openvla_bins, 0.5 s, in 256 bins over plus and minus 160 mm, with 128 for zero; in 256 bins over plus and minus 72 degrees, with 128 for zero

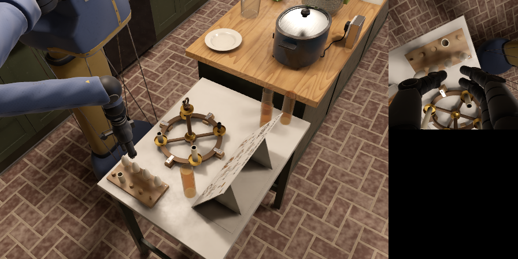R -261 83 1392, 7 63 77, -46 -66 59, 27, tips 0 -25 176, 15 24 178, -15 24 178. Base. Camera 1255, -7 -64 -77

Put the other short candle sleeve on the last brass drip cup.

96 182 125 127 119 117 45 128 128 128 128 128 128 128 128 128 128 128 128
